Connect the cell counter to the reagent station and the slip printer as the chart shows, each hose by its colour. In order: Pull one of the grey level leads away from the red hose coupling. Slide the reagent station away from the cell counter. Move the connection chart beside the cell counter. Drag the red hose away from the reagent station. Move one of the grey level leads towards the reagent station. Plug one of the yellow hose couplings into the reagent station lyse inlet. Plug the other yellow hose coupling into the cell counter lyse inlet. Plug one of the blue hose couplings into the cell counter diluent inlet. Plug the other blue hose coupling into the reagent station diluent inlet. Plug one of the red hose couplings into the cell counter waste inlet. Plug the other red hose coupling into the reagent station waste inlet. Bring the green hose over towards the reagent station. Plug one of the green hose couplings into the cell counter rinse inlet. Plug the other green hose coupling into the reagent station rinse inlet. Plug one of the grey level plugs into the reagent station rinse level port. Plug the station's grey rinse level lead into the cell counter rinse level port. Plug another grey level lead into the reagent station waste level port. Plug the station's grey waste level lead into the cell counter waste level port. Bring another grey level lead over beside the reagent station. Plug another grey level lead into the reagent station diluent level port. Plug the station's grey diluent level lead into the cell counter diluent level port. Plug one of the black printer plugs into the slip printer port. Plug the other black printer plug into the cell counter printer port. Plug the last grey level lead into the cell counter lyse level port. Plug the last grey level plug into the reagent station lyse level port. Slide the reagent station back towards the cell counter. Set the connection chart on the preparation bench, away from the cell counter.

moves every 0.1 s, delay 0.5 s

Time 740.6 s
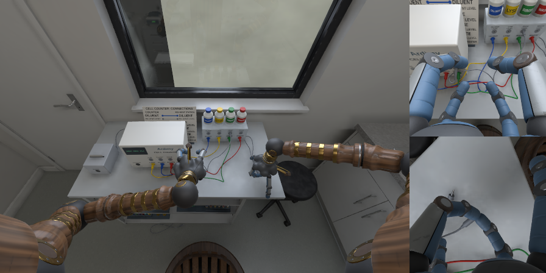C551 R579720357500600500402500482000t500492663i618500676m500507663r381500676e650597302 L485666353500557582571442541056t500538679i538500679m500462679r462500679e386654284 E500550

Le495477529
Le496476529
Le498476528
Le499476528
Le500475527
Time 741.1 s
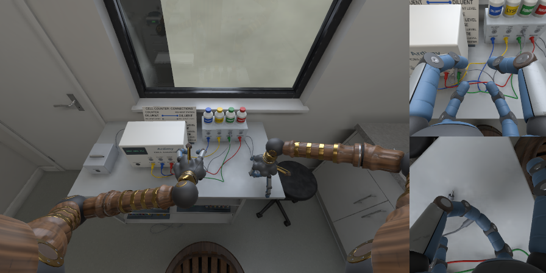C551 R579720358500600500402500482000t500492663i615500677m500507663r384500677e650597302 L485666353500557582571442541056t500538679i538500679m500462679r462500679e384648293 E500550

Le502474527
Le503474525
Le502483516
hold
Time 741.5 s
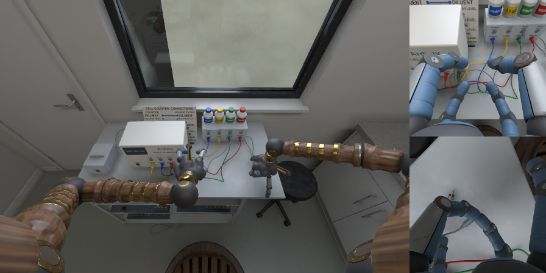C551 R579720357500600500402500482000t500492663i615500677m500507663r384500677e650597302 L485666353500557582571442541056t500538679i538500679m500462679r462500679e383638305 E500550

hold
hold
R497491497500507503500t500508493m500487489
R495484495499514506500t500509493
